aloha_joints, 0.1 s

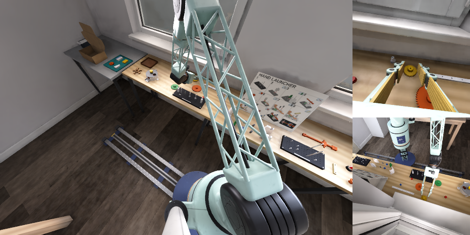R joints -18 61 104 -121 49 -16, 992 89 72, 72 -44 -54, -52 -86 0, 48. Torso joints 149. Base. Camera 49 213 804, 54 3 -84, 5 -100 0
[-0.319, 1.060, 1.813, -2.111, 0.848, -0.277, 0.27, 0.149, 0.000, 0.000, 0.000]

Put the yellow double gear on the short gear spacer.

[-0.313, 1.072, 1.801, -2.118, 0.846, -0.275, 0.27, 0.149, 0.000, 0.000, 0.000]
